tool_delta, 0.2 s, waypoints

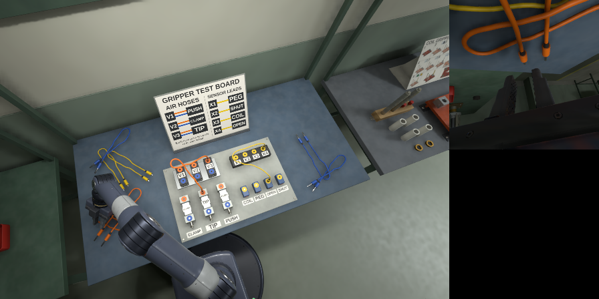R -504 1019 75, -31 73 -61, 89 0 -45, 25. Base. Camera 1086, 3 92 39, 100 -3 0

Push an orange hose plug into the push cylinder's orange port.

R505500508500500500500 B500500500
